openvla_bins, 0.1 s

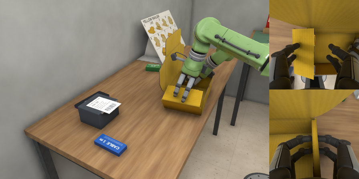R 266 -40 1053, -52 51 68, 47 -49 73, 5, tips 19 -10 128, 18 11 129, -18 10 129, -18 -11 128. L 199 0 842, -16 77 61, 45 -50 74, 79, tips 19 47 146, 18 -48 147, -18 -62 145, -18 46 147. Base. Camera 512, -5 -87 -48

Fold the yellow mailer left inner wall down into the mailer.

128 128 128 128 128 128 0 128 128 128 128 128 128 128 128 128 128 128 128 128 120 125 131 129 127 164 128 128 128 128 129 128 128 130 128 128 128 128 128 128 128
